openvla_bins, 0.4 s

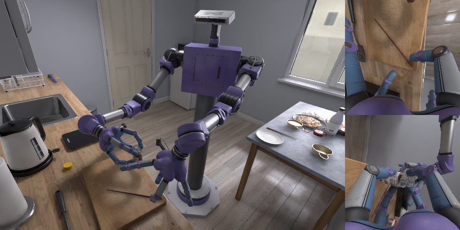R -160 165 798, 88 45 -18, -7 -25 -97, 48, tips 0 -36 179, 30 -2 177, -2 31 178, -39 2 178. L -66 285 698, -48 80 35, 12 -34 93, 59, tips 0 39 170, 146 0 158, 0 -40 171, -146 0 158. Camera 1572, 4 -88 -48

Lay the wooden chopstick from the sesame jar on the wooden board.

71 116 152 128 154 144 43 128 128 128 128 128 128 128 128 128 128 128 128 139 82 104 128 128 128 79 128 129 129 128 128 128 128 128 128 128 128 128
